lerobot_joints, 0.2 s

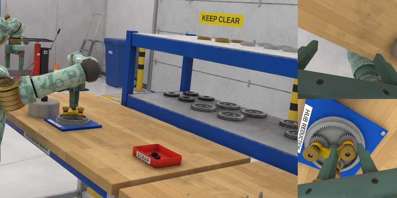R joints 128 29 -101 97 -105 107 -86, 536 -120 84, 0 0 -100, 89 45 0, 38. L joints 147 56 -107 94 164 -135 88, 510 337 198, 0 1 -100, 0 -100 -1, 110. Torso joints 176. Base. Camera -782 -1636 537, 76 62 -19, 64 -76 9
{"right_j1.pos": 128.3, "right_j2.pos": 29.5, "right_j3.pos": -100.7, "right_j4.pos": 96.6, "right_j5.pos": -105.1, "right_j6.pos": 106.9, "right_j7.pos": -85.5, "right_grip.pos": 35, "left_j1.pos": 147.4, "left_j2.pos": 55.7, "left_j3.pos": -106.7, "left_j4.pos": 93.7, "left_j5.pos": 164.0, "left_j6.pos": -135.1, "left_j7.pos": 88.5, "left_grip.pos": 100, "t1.pos": 175.9, "forward.pos": 0.0, "left.pos": 0.0, "turn_left.pos": 0.0}

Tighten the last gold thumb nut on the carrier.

{"right_j1.pos": 129.8, "right_j2.pos": 29.0, "right_j3.pos": -102.7, "right_j4.pos": 96.3, "right_j5.pos": -103.2, "right_j6.pos": 105.4, "right_j7.pos": -114.4, "right_grip.pos": 35, "left_j1.pos": 147.4, "left_j2.pos": 55.7, "left_j3.pos": -106.6, "left_j4.pos": 93.7, "left_j5.pos": 164.0, "left_j6.pos": -135.1, "left_j7.pos": 88.5, "left_grip.pos": 100, "t1.pos": 175.9, "forward.pos": 0.0, "left.pos": 0.0, "turn_left.pos": 0.0}
